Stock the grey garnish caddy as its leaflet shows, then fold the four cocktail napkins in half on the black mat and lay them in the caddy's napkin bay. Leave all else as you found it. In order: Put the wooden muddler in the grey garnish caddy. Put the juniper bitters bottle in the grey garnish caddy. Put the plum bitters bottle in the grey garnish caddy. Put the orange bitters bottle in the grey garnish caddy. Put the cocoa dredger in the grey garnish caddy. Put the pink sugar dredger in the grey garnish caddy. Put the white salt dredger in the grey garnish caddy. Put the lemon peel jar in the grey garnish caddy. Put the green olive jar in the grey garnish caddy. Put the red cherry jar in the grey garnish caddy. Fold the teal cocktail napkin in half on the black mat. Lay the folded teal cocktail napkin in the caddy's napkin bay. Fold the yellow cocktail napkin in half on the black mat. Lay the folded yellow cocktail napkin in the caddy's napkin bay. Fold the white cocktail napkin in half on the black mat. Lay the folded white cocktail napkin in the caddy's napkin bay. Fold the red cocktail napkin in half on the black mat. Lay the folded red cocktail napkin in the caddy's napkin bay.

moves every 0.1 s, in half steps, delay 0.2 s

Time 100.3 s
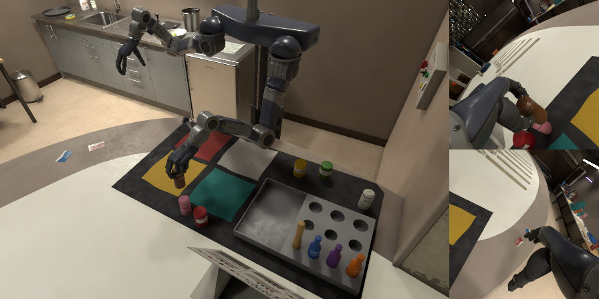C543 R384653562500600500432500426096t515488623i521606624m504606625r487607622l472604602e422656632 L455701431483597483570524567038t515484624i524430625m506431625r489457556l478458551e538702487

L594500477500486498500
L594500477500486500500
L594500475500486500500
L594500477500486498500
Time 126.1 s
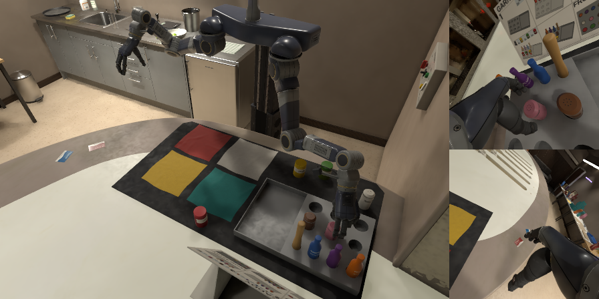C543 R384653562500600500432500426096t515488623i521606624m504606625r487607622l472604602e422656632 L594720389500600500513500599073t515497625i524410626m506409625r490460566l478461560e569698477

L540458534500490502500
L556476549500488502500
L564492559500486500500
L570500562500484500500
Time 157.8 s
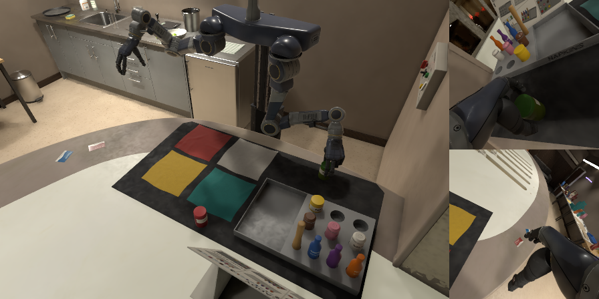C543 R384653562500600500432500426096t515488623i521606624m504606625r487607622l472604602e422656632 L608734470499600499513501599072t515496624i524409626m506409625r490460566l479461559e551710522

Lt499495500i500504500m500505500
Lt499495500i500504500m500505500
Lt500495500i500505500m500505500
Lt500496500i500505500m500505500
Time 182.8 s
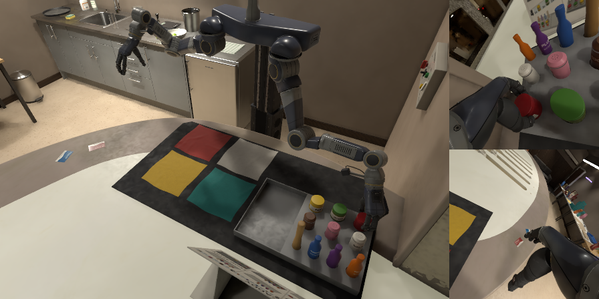C543 R384653562500600500432500426096t515488623i521606624m504606625r487607622l472604602e422656632 L625732399499600500504500600045t515483624i524424625m506424625r490457556l478458550e577697478

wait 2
L502500502t502481497i498510499m500509498
Lt501491499i499505499m500504499
Lt500501500i500499500m500499500
Lt500502500i500498500m500498500
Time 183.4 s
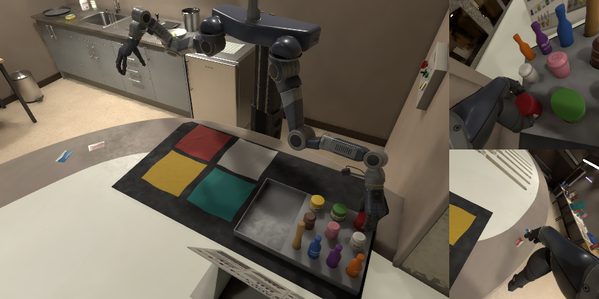C543 R384653562500600500432500426096t515488623i521606624m504606625r487607622l472604602e422656632 L625733399499600500504500600045t516484624i523423625m506424625r490457556l478458550e577697478

Lt500503500i500497500m500497500
Lt500503500i500497500m500496500
Lt500508500i500491500m500491500r500502502l500501501
Lt499510500i500490500m500489500r500502506l501502505
Lm500492500r500500505l500502504
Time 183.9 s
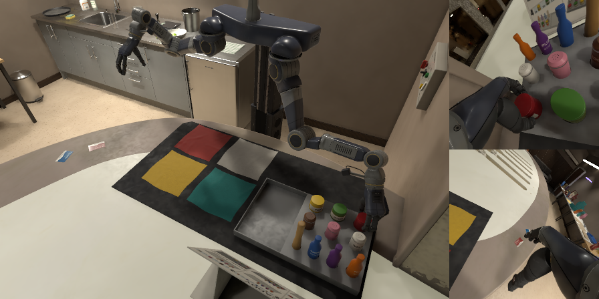C543 R384653562500600500432500426096t515488623i521606624m504606625r487607622l472604602e422656632 L625733399499600500504500600054t516488624i523419625m506419625r490458556l478458550e577697478

L500498502r500500503l501501506
Lr500500502
Lr500500502l501501504
Lr500500502l500500502
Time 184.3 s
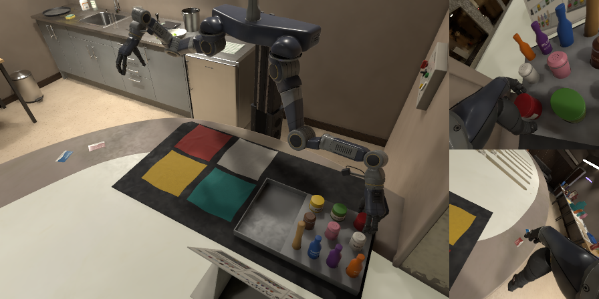C543 R384653562500600500432500426096t515488623i521606624m504606625r487607622l472604602e422656632 L625733399499600500504500600072t515497624i523410625m506409625r490459561l479460557e577697478

Lr500500502l500500501
Lr500500502
hold
Lr500501501
Lr500501501
L502488502
L502470502
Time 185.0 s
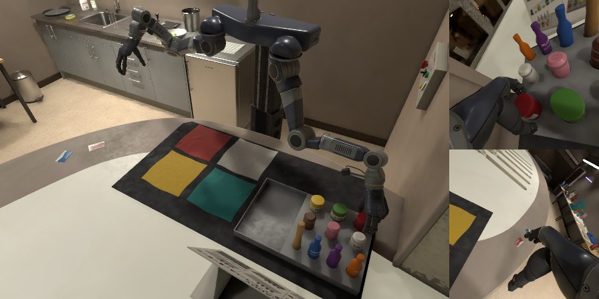C543 R384653562500600500432500426096t515488623i521606624m504606625r487607622l472604602e422656632 L625733399499600500504500600073t515497624i523410625m506409625r490460565l479461559e577697478

L502448502
L500432502
L498422502
L495420503
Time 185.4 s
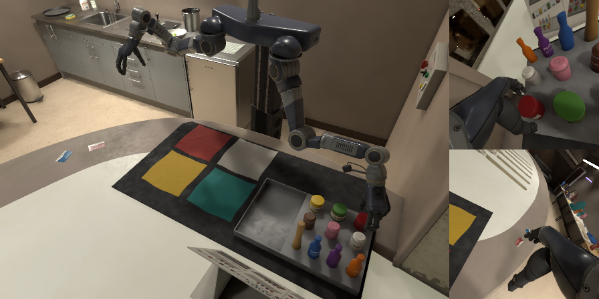C543 R384653562500600500432500426096t515488623i521606624m504606625r487607622l472604602e422656632 L625727400499600500504500600073t515497624i523410625m506409625r490460566l479461559e577696477

L477438512500508500500
L453464522500520500500
L431482530502528500500
L416492537502532500500
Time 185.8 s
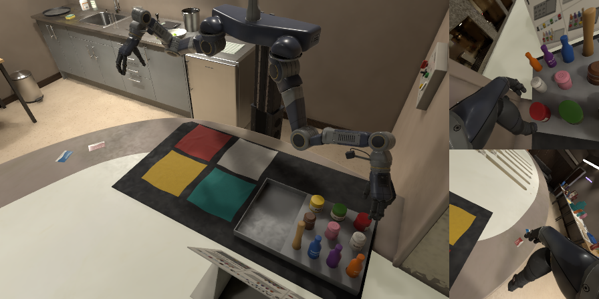C543 R384653562500600500432500426096t515488623i521606624m504606625r487607622l472604602e422656632 L623711400500600500506500600073t515497624i523410625m506409625r490460566l479461559e579693474

L409496540500534500500
L407498540500536502500
L407498540500536502500
L409498540502536500500
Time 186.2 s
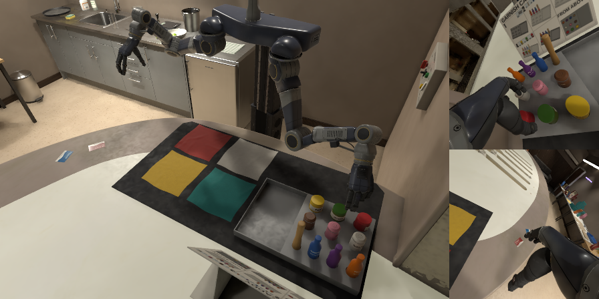C543 R384653562500600500432500426096t515488623i521606624m504606625r487607622l472604602e422656632 L603708409501600500532500595073t515497624i523410625m506409625r490460566l479461559e571699480

L409498540502536500500
L409496538502536502500
L407496538500536502500
L407498540500536502500
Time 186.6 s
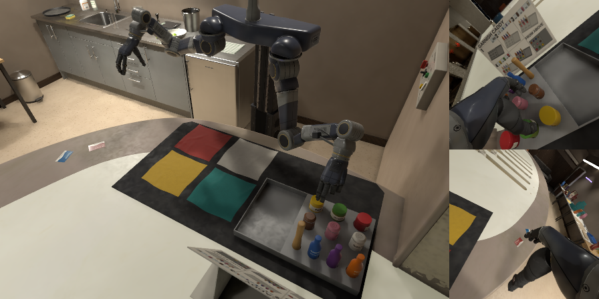C543 R384653562500600500432500426096t515488623i521606624m504606625r487607622l472604602e422656632 L585708416501600500553500585073t515497624i523410625m506409625r490460566l479461559e567703484

L407500540502536502500
L409502538502534500500
L410508536500534500500
L410510536500536502500
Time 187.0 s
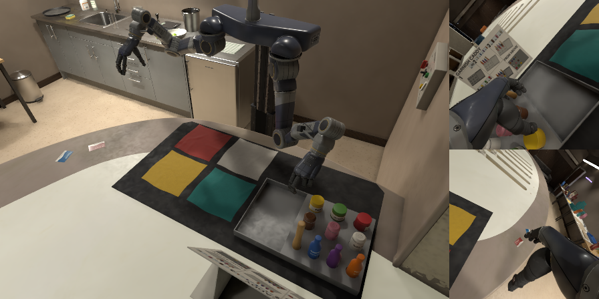C543 R384653562500600500432500426096t515488623i521606624m504606625r487607622l472604602e422656632 L562707425501600500576500565073t515497624i523410625m506409625r490460566l479461559e561706492

L412514536502536502500
L412518534502534502500
L413522532500534502500
L412524534500534500500
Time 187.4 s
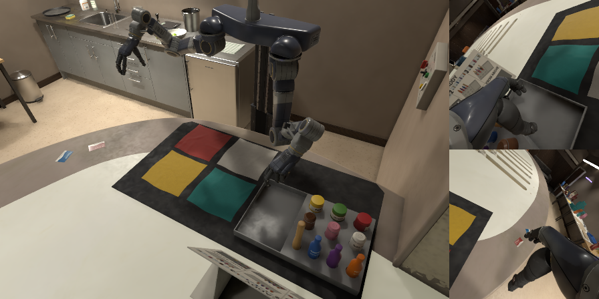C543 R384653562500600500432500426096t515488623i521606624m504606625r487607622l472604602e422656632 L542710433501600500591499542073t515497624i523410625m506409625r490460566l479461559e558708497

L412526534500534500500
L411526532500536502500
L411526532500536502500
L413526532500534502500
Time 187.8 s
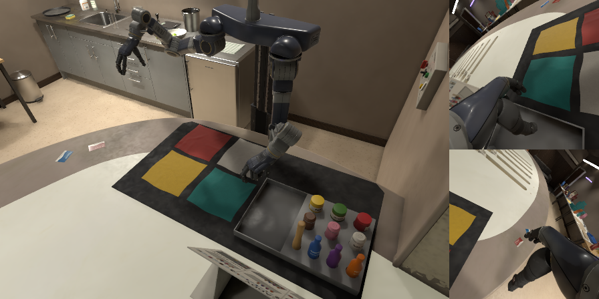C543 R384653562500600500432500426096t515488623i521606624m504606625r487607622l472604602e422656632 L524715440501600500598499520073t515497624i523410625m506409625r490460566l479461559e556709501

L412526534500534502500
L412526534500534502500
L413526532500534502500
L411524532500534502500
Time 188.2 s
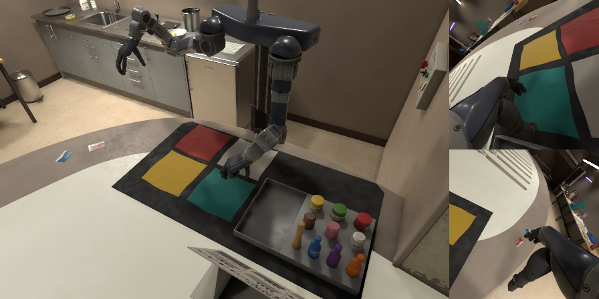C543 R384653562500600500432500426096t515488623i521606624m504606625r487607622l472604602e422656632 L504721447501600500600499493073t515497624i523410625m506409625r490460566l479461559e554709501

L417524531500534500500
L423522528500532500500
L439522523500528502500
L456522518500524502500
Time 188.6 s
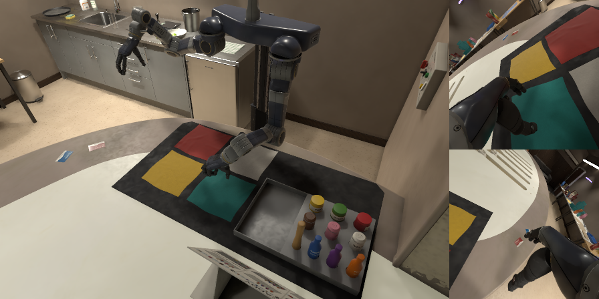C543 R384653562500600500432500426096t515488623i521606624m504606625r487607622l472604602e422656632 L484727454501600500595499468073t515497624i523410625m506409625r490460566l479461559e550708496

L471528513500514502500
L478536508
L489544506
L497546504
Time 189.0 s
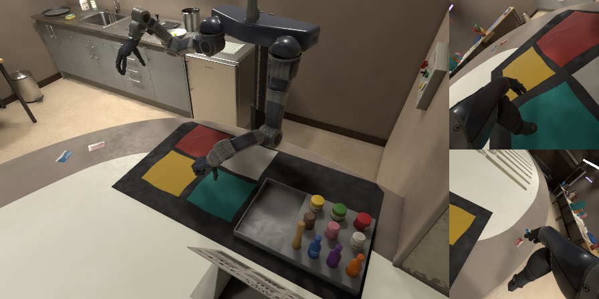C543 R384653562500600500432500426096t515488623i521606624m504606625r487607622l472604602e422656632 L472733458501600500587499452073t515497624i523410625m506409625r490460566l479461559e545706493

L502540500
L502530500
L502518500
hold
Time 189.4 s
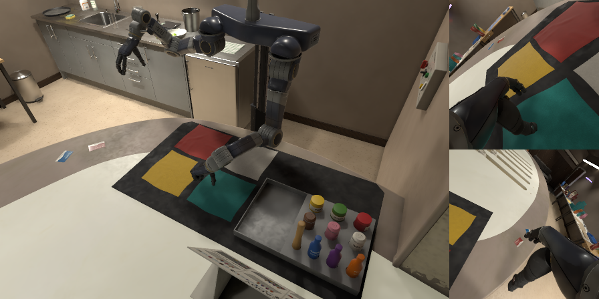C543 R384653562500600500432500426096t515488623i521606624m504606625r487607622l472604602e422656632 L471743459500600500588499452073t515497624i523410625m506409625r490460566l479461559e546707495

hold
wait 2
L504500499
L505500497
hold
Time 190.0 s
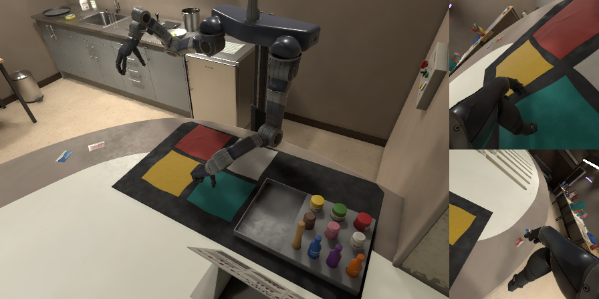C543 R384653562500600500432500426096t515488623i521606624m504606625r487607622l472604602e422656632 L471744459500600500588500452073t515497624i523410625m506409625r490460566l479461559e546707495

hold
hold
L502500500502502502500t500493500i500506500m500506500
Lt500487500i500513500m500512500
L504502501t500488500i500512500m500512500
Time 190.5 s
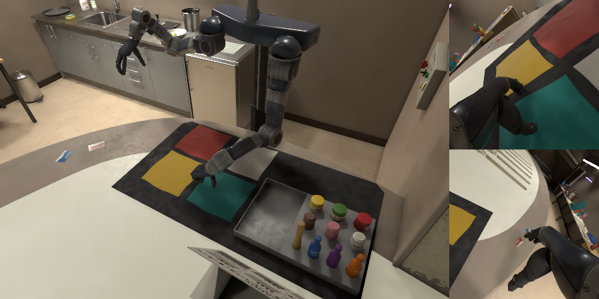C543 R384653562500600500432500426096t515488623i521606624m504606625r487607622l472604602e422656632 L471744458500600500588500452073t515497624i523410625m506409625r490460566l479461559e546707495

L504502501502500502500t500489500i500512500m500512500
L504504501t500492500i500505500m500505500
Lt500498500i500504500m500505500
Lt500498500
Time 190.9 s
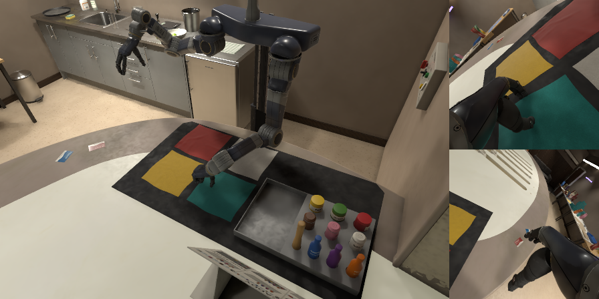C543 R384653562500600500432500426096t515488623i521606624m504606625r487607622l472604602e422656632 L471745459498600501587502451042t515482624i523426625m506425626r490460566l479461559e546707495

Li500502500
Lt501491498i500505499m500505498r500499498l500500499
Lt500498500i500501500m500502500r500499500l500500501
Li500499500m500499500r500500501l500500501
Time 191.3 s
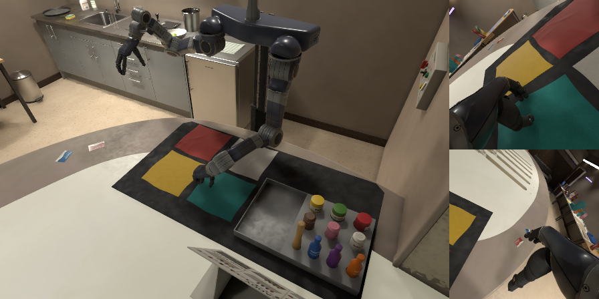C543 R384653562500600500432500426096t515488623i521606624m504606625r487607622l472604602e422656632 L471745459498600501587502451036t515479624i523429625m506428625r490460566l479461559e546707495

hold
hold
L502500498t500501500
L502502498
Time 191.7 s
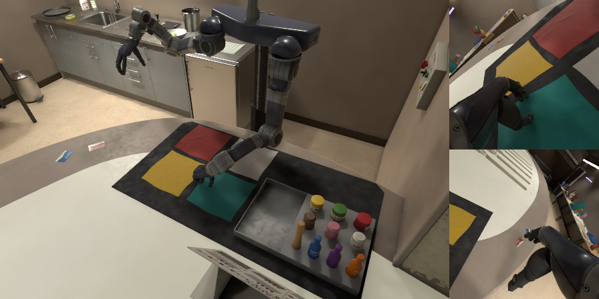C543 R384653562500600500432500426096t515488623i521606624m504606625r487607622l472604602e422656632 L471745459498600501587502451034t515477624i523429625m506428625r490460566l478461560e546707495

L504502501
L504502501
hold
L502502500
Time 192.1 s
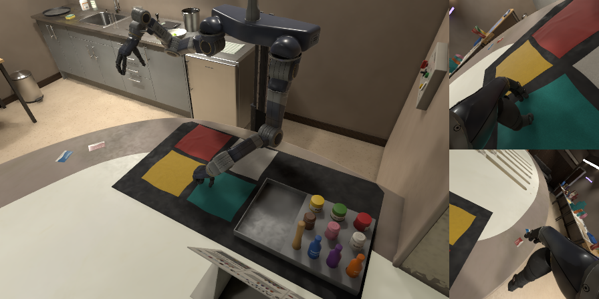C543 R384653562500600500432500426096t515488623i521606624m504606625r487607622l472604602e422656632 L471746459498600501587502451035t515478624i523429625m506428625r490460566l478461560e546707495

hold
hold
L504500501
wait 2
L502502500
hold
